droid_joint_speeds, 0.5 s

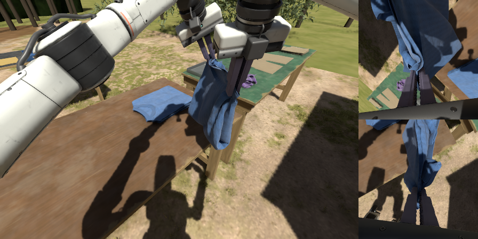R joints 108 11 -79 73 88 -102 41, 546 -31 1173, 28 -1 -96, 34 -93 10, 7. L joints 102 2 -70 28 85 -79 -133, 724 42 1184, 42 -35 -84, -24 84 -48, 7. Torso joints 400. Base. Head 14 40. Camera 153 21 1379, 74 19 -65, 25 -97 0

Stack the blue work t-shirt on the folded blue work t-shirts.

[0.00, 0.00, 0.00, 0.00, 0.00, 0.00, 0.00, 0.96, 0.01, -0.02, 0.00, -0.05, 0.00, -0.01, -0.02, 0.95, 0.000, 0.000, 0.000, -0.500, 0.00, 0.00]
